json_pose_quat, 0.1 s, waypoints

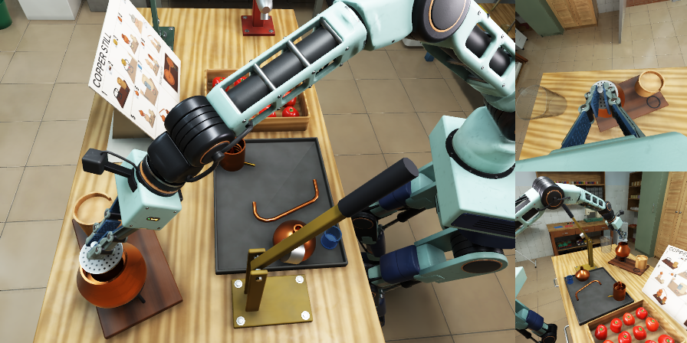R 737 393 1051, 56 32 -76, 49 -87 0, 11. Base. Camera 479 587 1597, 5 -58 -81, -98 -17 6
{"arm": {"position": [0.737, 0.393, 1.051], "rotation": [0.087, -0.908, -0.239, -0.333], "gripper": 0.011}, "base": [0.000, 0.000, 0.000]}

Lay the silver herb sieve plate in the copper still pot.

{"arm": {"position": [0.741, 0.397, 1.033], "rotation": [0.089, -0.905, -0.240, -0.339], "gripper": 0.000}}
